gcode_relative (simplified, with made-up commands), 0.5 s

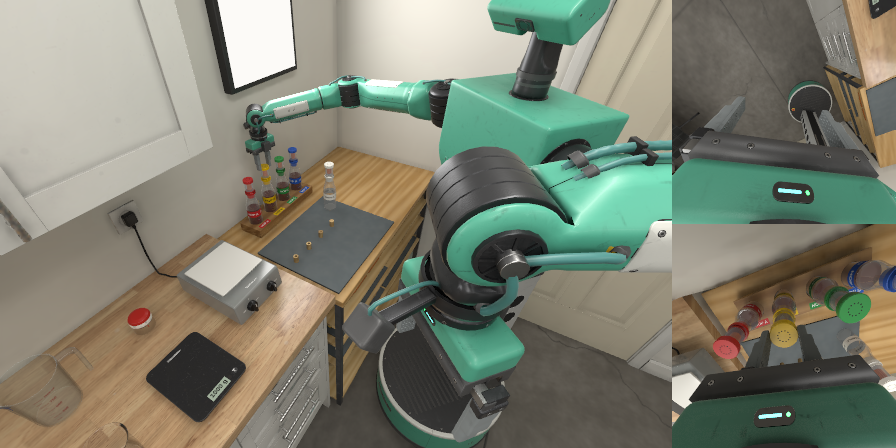R 615 -654 260, 0 0 -100, -84 -55 0, 40. L 542 449 589, 0 0 -100, 0 -100 0, 110. Base. Camera 689 583 932, -23 -74 -64, -95 30 -1

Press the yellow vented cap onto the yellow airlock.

T1 G91 G1 X0.7 Y-0.2 Z-10.8 A0.0 B0.0 C0.0 S30.2
